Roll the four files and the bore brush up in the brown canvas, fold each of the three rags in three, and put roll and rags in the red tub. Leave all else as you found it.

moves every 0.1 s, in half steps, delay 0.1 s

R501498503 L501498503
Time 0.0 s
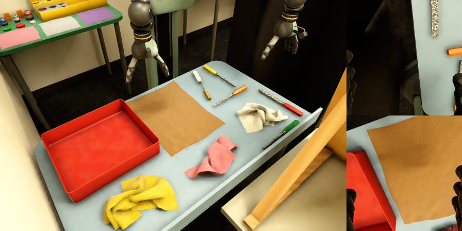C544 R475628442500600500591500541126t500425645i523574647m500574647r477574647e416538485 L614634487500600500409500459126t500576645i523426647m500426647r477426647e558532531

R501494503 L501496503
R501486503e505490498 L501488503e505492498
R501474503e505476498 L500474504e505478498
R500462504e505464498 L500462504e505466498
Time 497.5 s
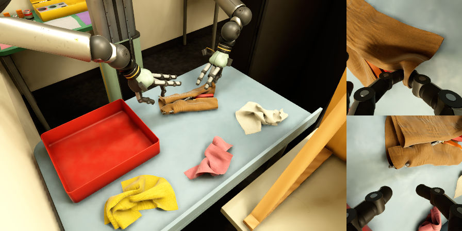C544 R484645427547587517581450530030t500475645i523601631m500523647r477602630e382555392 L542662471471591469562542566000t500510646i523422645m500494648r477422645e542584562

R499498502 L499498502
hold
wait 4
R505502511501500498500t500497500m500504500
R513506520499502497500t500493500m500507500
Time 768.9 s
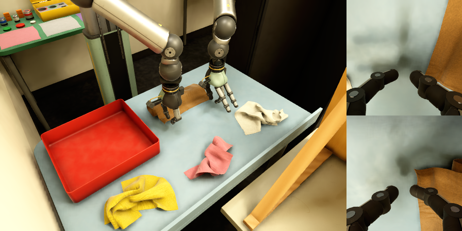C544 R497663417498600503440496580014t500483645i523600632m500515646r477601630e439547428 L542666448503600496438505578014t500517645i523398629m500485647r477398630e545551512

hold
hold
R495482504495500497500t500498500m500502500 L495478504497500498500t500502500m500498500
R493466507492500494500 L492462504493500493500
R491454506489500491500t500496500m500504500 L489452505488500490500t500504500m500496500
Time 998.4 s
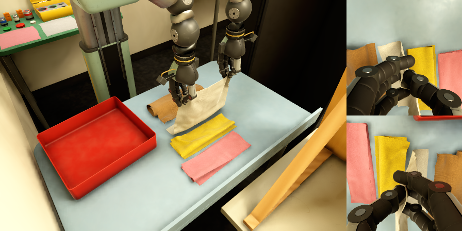C544 R508625401500600500431500573000t500494645i523496645m500509649r477496645e446509392 L551625436504600503540501408000t500507645i523504644m500491650r477504644e567515496

R503510492e505522496 L496508502
R498512499e504512501 L495510504
R494512506 L494512506
R492514509 L493514507
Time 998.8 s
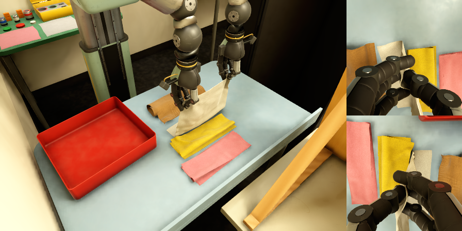C544 R509628399500600500430499572000t500494645i523496645m500509649r477496645e447513391 L551627436503600503541501409000t500507645i523504644m500491650r477504644e567517495

R488518511 L490518512
R486522514 L486520514
R482522519 L482522519
R479524524 L479526524
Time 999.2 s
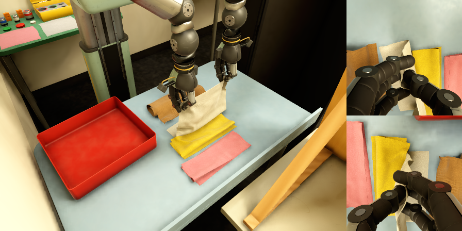C544 R507632402499600500430499572000t500494645i523496645m500509649r477496645e447515391 L549631439503600503541501409000t500507645i523504644m500491650r477504644e567519496

R477526528 L477526528
R478526526 L477526528
R478526526 L478526529e509536511
R476528529 L478528529
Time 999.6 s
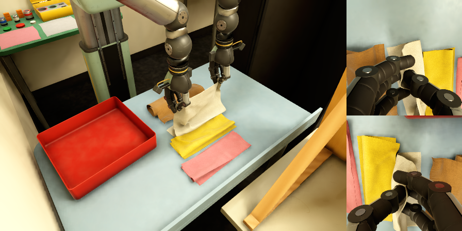C544 R503638407500600500430500572000t500494645i523496645m500509649r477496645e447519390 L544637445504600503541501409000t500507645i523504644m500491650r477504644e569523497

R477530531 L476530529
R478528529 L477528528
R481520521 L481520521
R485514516 L486514514
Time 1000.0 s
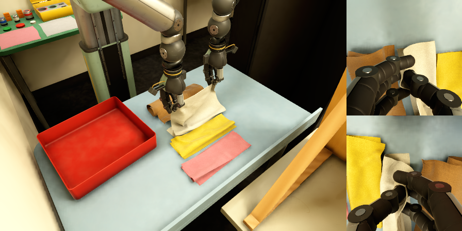C544 R499645413499600500430500572000t500494645i523496645m500509649r477496645e448523390 L540644451503600503541501409000t500507645i523504644m500491650r477504644e570529499

R492508509 L492506509
hold
L497498501
hold
hold
